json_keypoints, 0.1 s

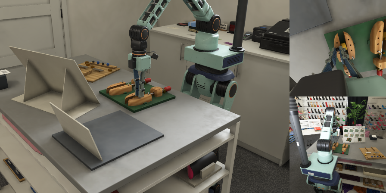R 591 58 73, 0 1 -100, -4 -100 -1, 13. Base. Camera 1461 1073 638, -61 -68 -40, -75 66 1
{"arm": {"points": [591.3, 56.8, 193.3, 591.7, 74.4, 73.4, 590.5, 41.0, 73.1]}, "base": [0.0, 0.0, 0.000]}

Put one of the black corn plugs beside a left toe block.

{"arm": {"points": [591.1, 56.8, 188.8, 591.5, 71.2, 68.9, 590.5, 44.2, 68.7]}, "base": [-0.1, -0.1, 0.000]}
